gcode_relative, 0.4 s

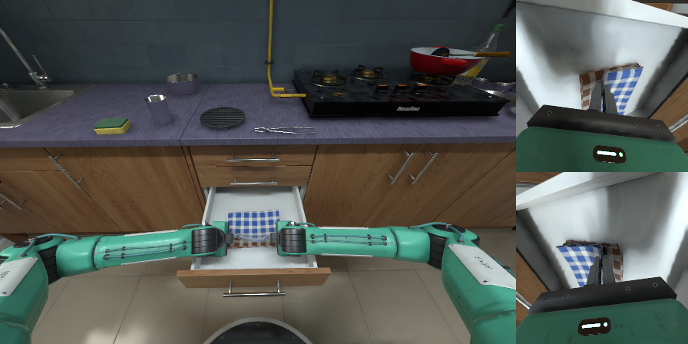R 501 -80 486, 51 11 -85, -86 -4 -52, 4. L 499 113 488, 51 -19 -84, 85 -4 52, 4. Base. Head 0 42. Camera 138 0 1160, 74 0 -67, 0 -100 0

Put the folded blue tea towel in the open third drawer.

T1 G91 G1 X-6.8 Y0.1 Z0.2 A0.0 B0.7 C0.2 S1.2
T2 G91 G1 X-6.9 Y0.1 Z-0.3 A0.0 B0.5 C-0.1 S1.1
